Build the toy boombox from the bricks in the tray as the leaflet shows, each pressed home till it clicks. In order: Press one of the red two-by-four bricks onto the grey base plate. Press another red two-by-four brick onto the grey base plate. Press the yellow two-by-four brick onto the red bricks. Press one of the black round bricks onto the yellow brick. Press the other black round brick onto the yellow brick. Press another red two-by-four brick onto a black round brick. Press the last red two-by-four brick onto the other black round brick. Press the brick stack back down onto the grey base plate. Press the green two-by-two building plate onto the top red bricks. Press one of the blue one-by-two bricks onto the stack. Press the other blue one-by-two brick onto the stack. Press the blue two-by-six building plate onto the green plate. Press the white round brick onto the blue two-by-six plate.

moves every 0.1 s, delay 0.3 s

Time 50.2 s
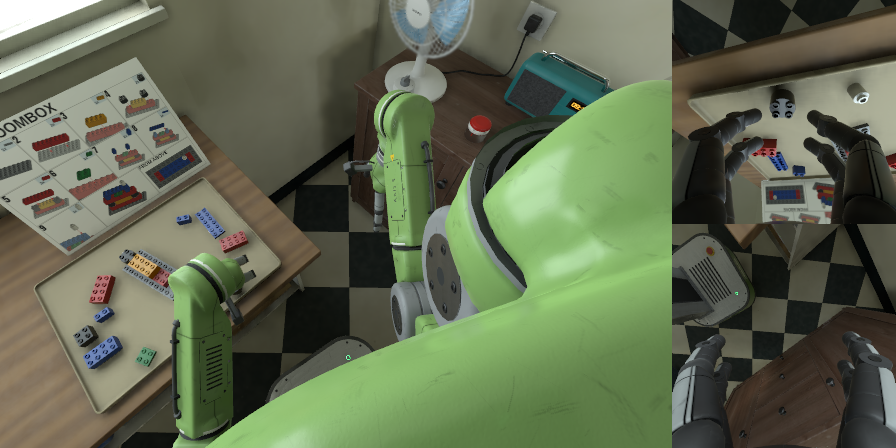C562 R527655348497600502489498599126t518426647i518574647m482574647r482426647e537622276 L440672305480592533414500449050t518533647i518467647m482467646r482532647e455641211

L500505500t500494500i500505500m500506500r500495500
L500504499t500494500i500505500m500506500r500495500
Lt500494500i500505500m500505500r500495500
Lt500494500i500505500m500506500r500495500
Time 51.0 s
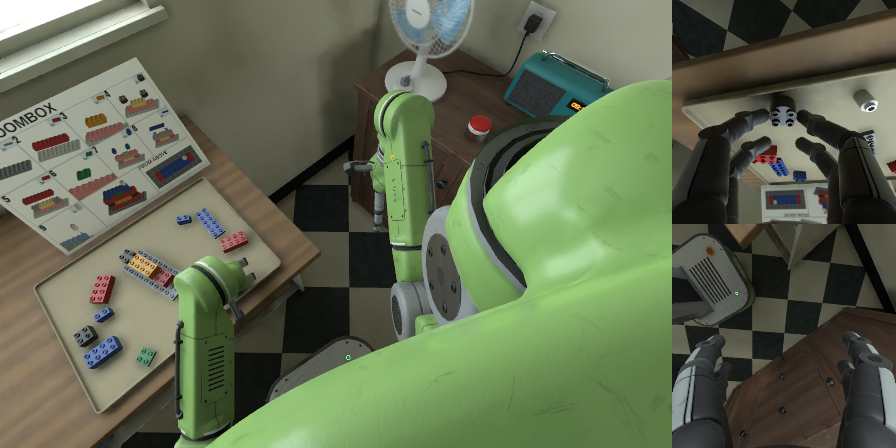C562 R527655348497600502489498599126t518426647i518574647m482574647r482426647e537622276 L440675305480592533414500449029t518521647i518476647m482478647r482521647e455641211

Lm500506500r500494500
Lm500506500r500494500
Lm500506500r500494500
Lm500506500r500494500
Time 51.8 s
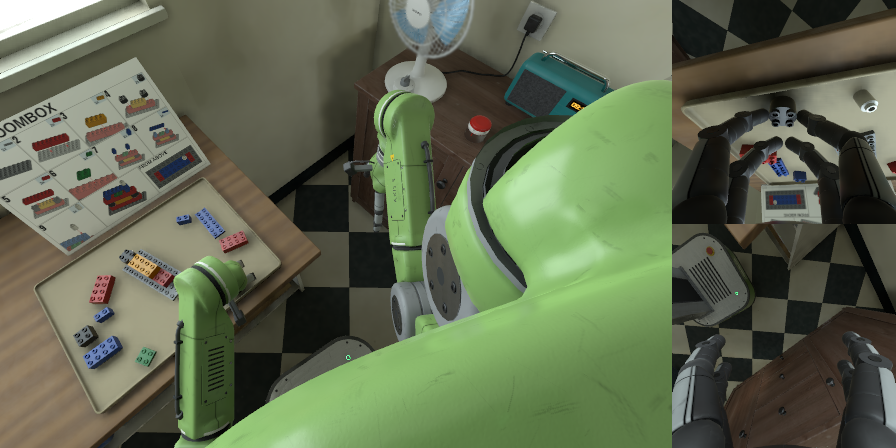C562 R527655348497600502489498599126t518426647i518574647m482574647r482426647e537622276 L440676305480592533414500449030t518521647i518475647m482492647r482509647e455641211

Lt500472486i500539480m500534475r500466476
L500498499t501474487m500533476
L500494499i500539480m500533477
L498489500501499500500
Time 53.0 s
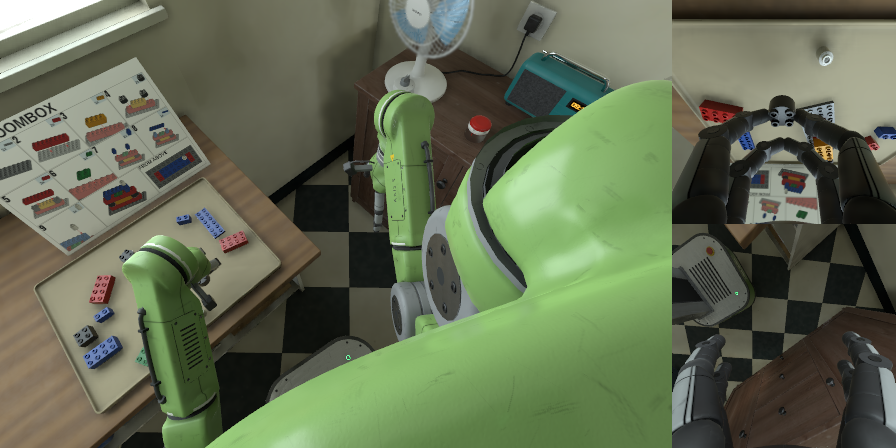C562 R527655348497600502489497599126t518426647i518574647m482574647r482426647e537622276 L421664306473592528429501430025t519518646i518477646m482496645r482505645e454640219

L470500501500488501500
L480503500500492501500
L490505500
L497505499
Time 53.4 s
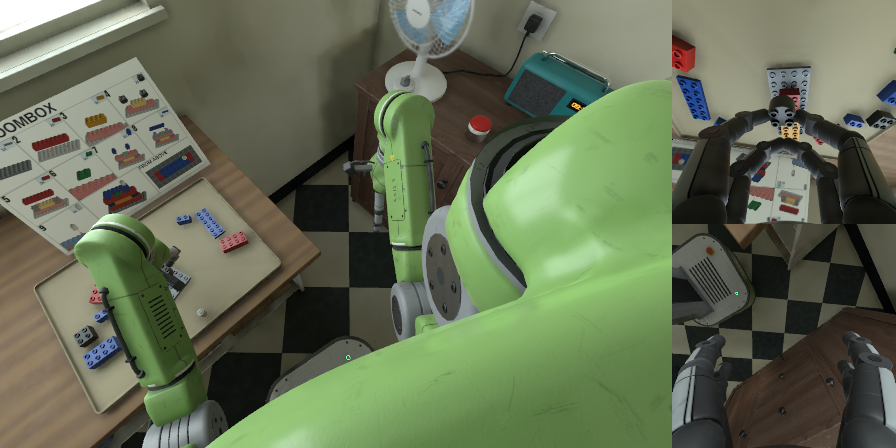C562 R527655348497600502489498599126t518426647i518574647m482574647r482426647e537622275 L403661307467592521447500415025t519518646i518477646m482496645r482505645e449638230

L500502499i501539480
Li501539480
Li501539480
Li502539480
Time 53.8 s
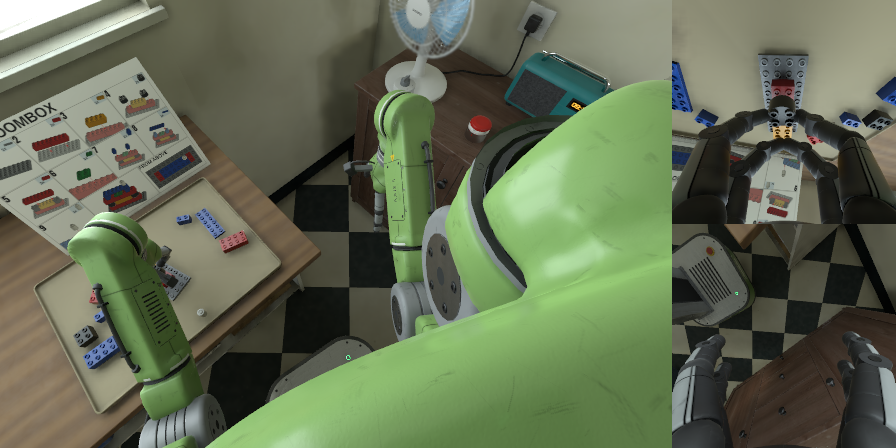C562 R527655348497600502489497599126t518426647i518574647m482574647r482426647e537622275 L398663307465592518453500412025t519518646i518477646m482496645r482505645e448638232

Li502539480
Lt499475488i502539480
Li502539480
Li502539480
Li502539480
Li502539480
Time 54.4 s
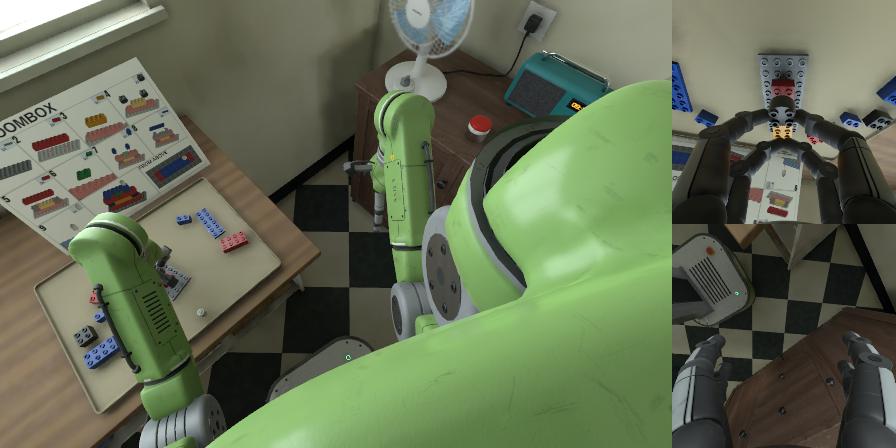C562 R527655348497600502489498599126t518426647i518574647m482574647r482426647e537622275 L398663307465592518453500412025t519518646i518477646m482496645r482505645e448639232

L500500499i502539480
L500503500501501501500i502539480
L499506500501503501500i502539480
L499507500i502539480
L499507499i502539480
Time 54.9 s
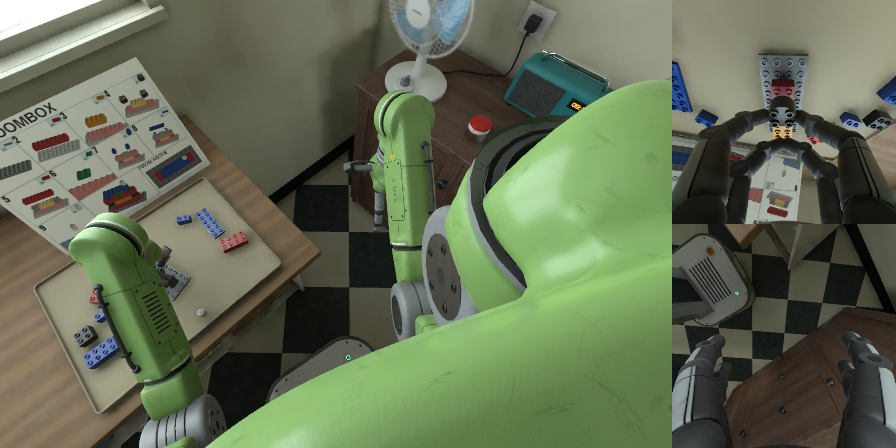C562 R527655348497600502489498599126t518426647i518574647m482574647r482426647e537622275 L397663307465592518453500412025t518518646i518477646m482496645r482505645e448639232

L499507499i502539480
L499505499i502539480
L500503500i502539480
L500502500i502539480
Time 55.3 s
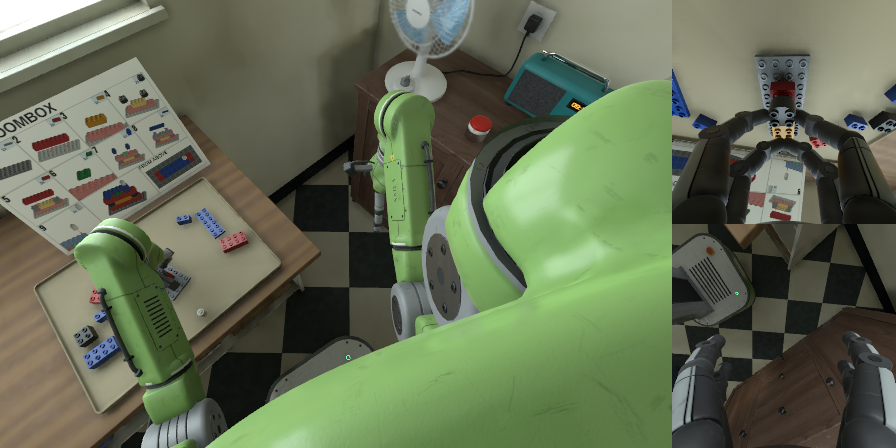C562 R527655348497600502489498599126t518426647i518574647m482574647r482426647e537622275 L397667307465592520451500413025t518518646i518477646m482496645r482505645e448639231

L500501499i502539480
L500501499i502539480
Li502539480
Li502539480
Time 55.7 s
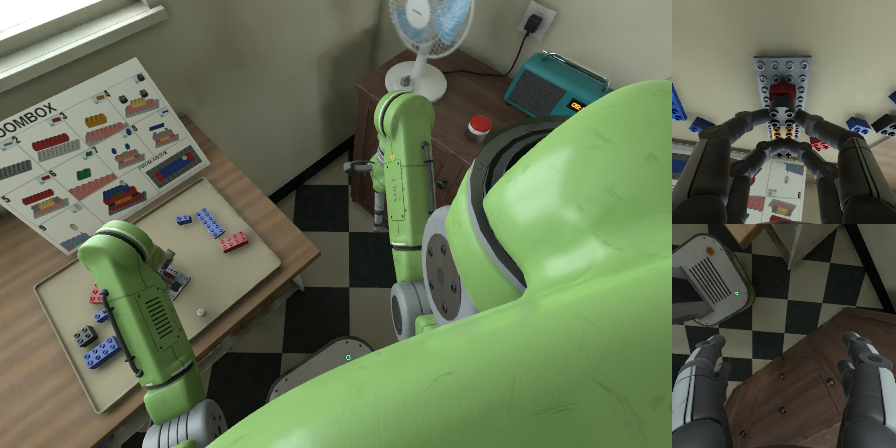C562 R527655348497600502489498599126t518426647i518574647m482574647r482426647e537622275 L397668308465592520451500413025t518518646i518477646m482496645r482505645e449640230

Li502539480
Li502539480
Li502539480
Li502539480
L501501499i502539480
L500505499i502539480
L500509499500500499500i502539480
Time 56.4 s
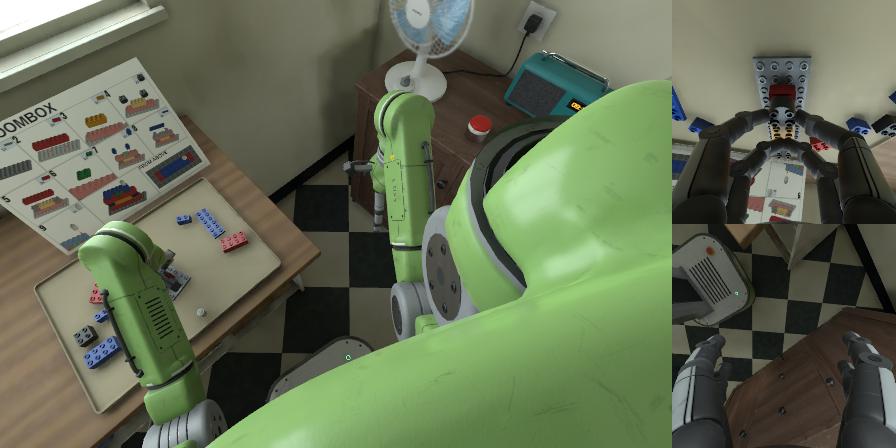C562 R527655348497600502489498599126t518426647i518574647m482574647r482426647e537622276 L397669308465591520451500413025t518518646i518477646m482496645r482505645e449640230

L501513499i502539480
L500513499i502539480
L500513498t501474487i500538481
hold
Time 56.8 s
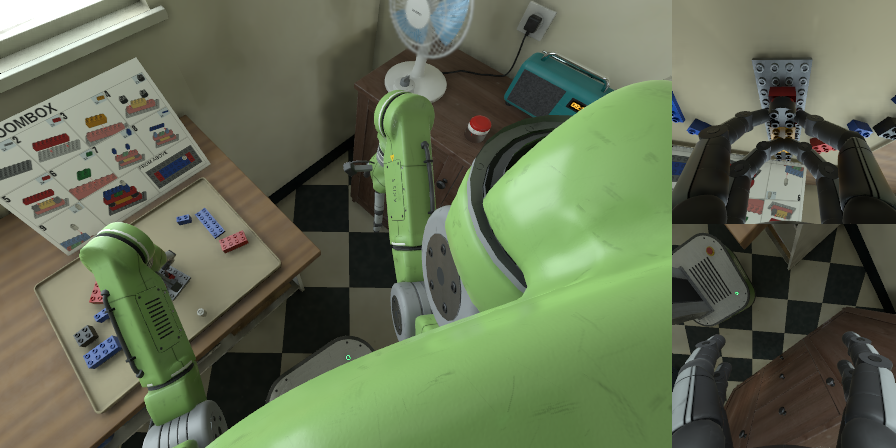C562 R527655348497600502489497599126t518426647i518574647m482574647r482426647e536622276 L396670308465592520451501413024t518518646i518477646m482496645r482505645e448640230

hold
L500508498t500486495i500521493m500518490r500482491
L501503498t499500500i500501500m500501500r500499500
L500501499t500501500i500499500m500499500r500501500
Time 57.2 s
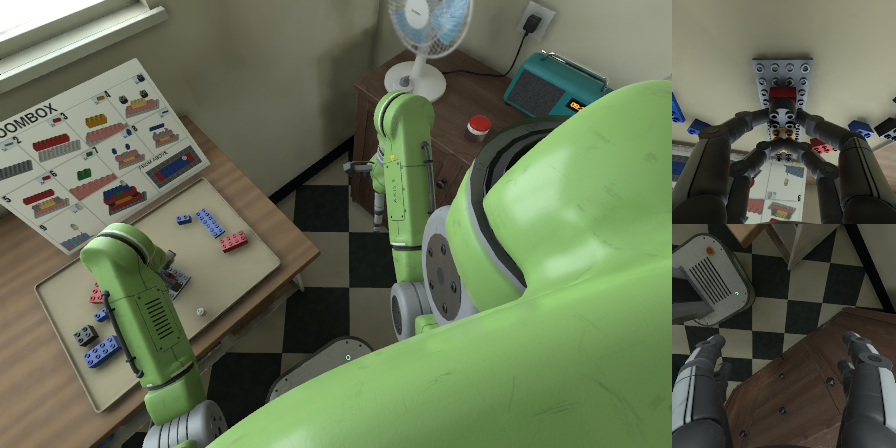C562 R527655348497600502489497599126t518426647i518574647m482574647r482426647e536622276 L396670308465591521451501413024t518518645i518477645m482496645r482505645e448640231

L500499499t500501500i500499500m500499500r500502500
L500495498t500501500i500499500m500499500r500502500
L500491499t500502500i500498500m500498500r500503500
L499487499t500509500i500491500m500487500r500513500
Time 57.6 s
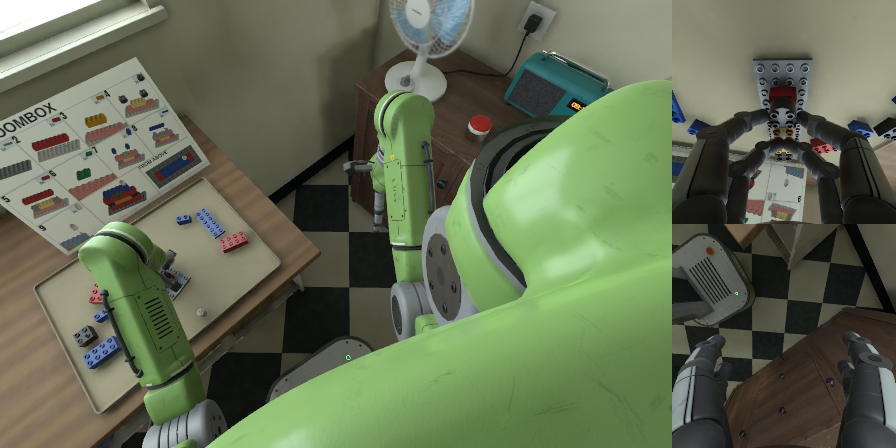C562 R527655348497600502489498599126t518426647i518574647m482574647r482426647e537622276 L397670308466592520451500413029t518520646i518475646m482494646r482506645e448640230

L496485498501502500500t501514500i500486500m500476500r500523501
L487486497501508500500i500489500m500478500r500521501
L479489496500515501500t501504501i500495501m500485501r500514501
L474494496500520501500i500501500
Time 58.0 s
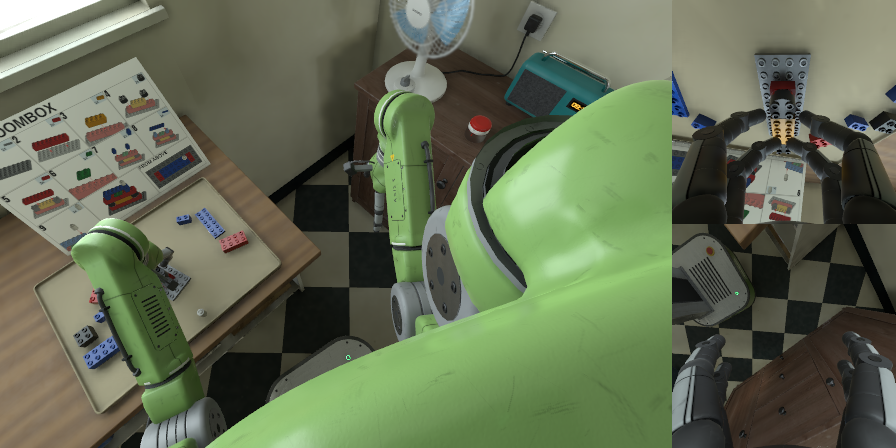C562 R527655348497600502489498599126t518426647i518574647m482574647r482426647e537622276 L397666307466592520451500413036t518524646i518472646m482490646r482511645e448639231

L473499496500522501500i500503500
L474502495501523501500t500499500i500504500m500499500
L475504495501523501500r500501500
L475505495501523501500
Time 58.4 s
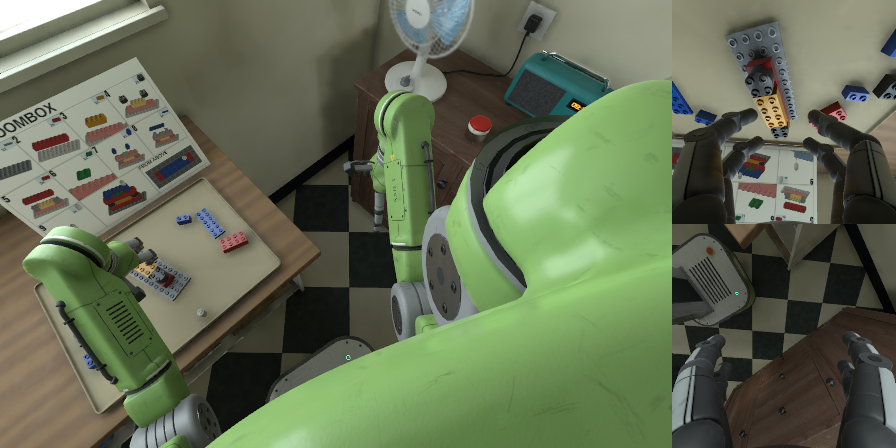C562 R527655348497600502489498599126t518426647i518574647m482574647r482426647e537622276 L387662306471591528431500428054t519534647i518463646m482468647r482532647e445638232

L475505494501523501500i500501500
L475507494501523501500
L476509495500522501500
L479512495500521501500
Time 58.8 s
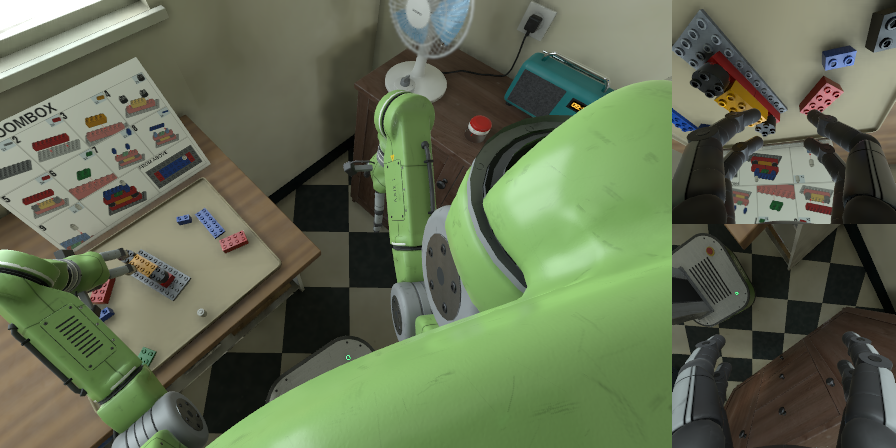C562 R527655348497600502489497599126t518426647i518574647m482574647r482426647e537622276 L376664305482591538410501456051t519533647i518466646m482467647r482533647e440638232

L483513496501519500500
L490511497501512500500
L497508498
hold
